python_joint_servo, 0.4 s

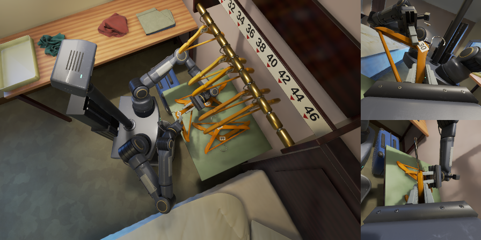R joints 50 80 105 140 86 -56 -33, 331 9 973, 29 81 -51, 65 22 73, 14. L joints 30 67 42 83 11 102 79, 366 85 931, -80 -60 0, -57 76 30, 22. Torso joints 453. Base. Camera 391 -331 1966, -5 32 -95, 100 3 -4
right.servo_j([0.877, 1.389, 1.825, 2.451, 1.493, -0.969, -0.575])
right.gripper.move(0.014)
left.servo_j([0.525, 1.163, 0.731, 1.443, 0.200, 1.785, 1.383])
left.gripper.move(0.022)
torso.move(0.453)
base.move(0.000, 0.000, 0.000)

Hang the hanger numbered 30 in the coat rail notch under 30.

right.servo_j([0.876, 1.387, 1.826, 2.450, 1.497, -0.972, -0.576])
right.gripper.move(0.000)
left.servo_j([0.526, 1.162, 0.730, 1.444, 0.200, 1.786, 1.382])
left.gripper.move(0.050)
